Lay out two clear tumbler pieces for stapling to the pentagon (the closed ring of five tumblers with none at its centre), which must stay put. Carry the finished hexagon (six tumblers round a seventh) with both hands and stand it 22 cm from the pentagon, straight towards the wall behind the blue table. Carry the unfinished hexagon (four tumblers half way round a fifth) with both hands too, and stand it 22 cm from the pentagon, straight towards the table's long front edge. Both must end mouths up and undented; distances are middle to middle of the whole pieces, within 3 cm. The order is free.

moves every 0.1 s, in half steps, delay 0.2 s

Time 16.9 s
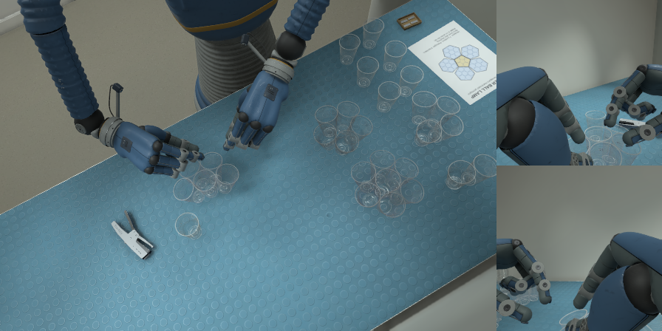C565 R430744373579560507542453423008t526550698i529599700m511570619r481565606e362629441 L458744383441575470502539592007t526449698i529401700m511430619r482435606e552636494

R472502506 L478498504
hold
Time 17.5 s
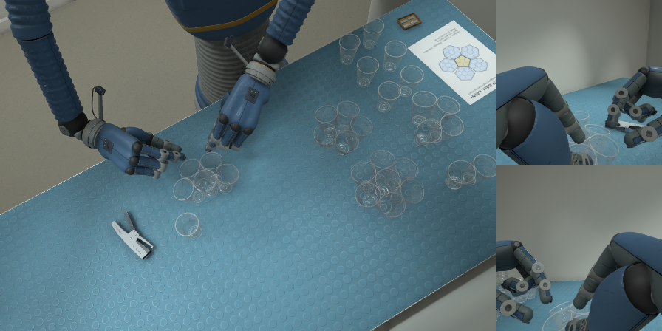C565 R419746374581559507541452422008t526550698i529599700m511570619r481565606e356632441 L447745383441575470503540592007t526449698i529401700m511430619r482435606e544636491

hold
R502494504
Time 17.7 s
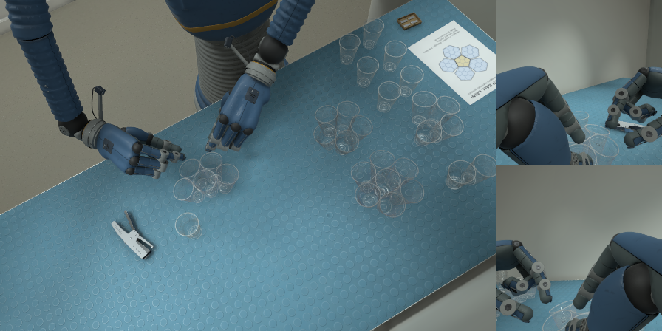C565 R418746374581559507541452422008t526550698i529599700m511570619r481565606e356632441 L447745383441575470503540592007t526449698i529401700m511430619r482435606e544636491

R502492506
hold
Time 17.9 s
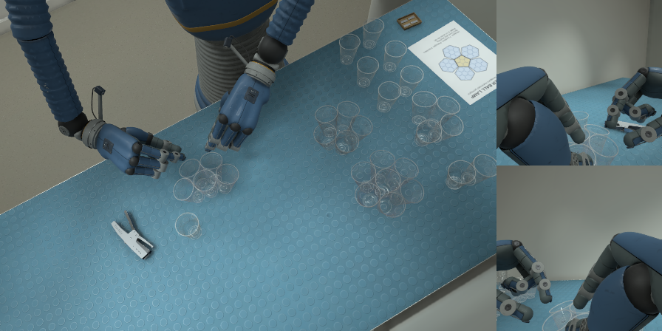C565 R418746374581559507542453422008t526550698i529599700m511570619r481565606e356632441 L446745383441575470503540592007t526449698i529401700m511430619r482435606e544636490

hold
hold
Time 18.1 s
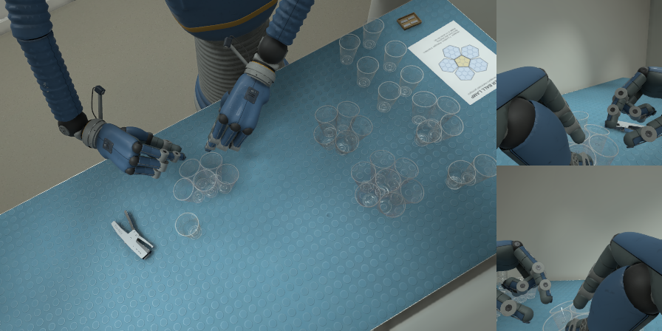C565 R419745375581559507542452422008t526550698i529599700m511570619r481565606e356632441 L446745383441575470503540592007t526449698i529401700m511430619r482435606e544636491

R500506502 L500506504
R500518504 L500518504
R500536504 L500536504
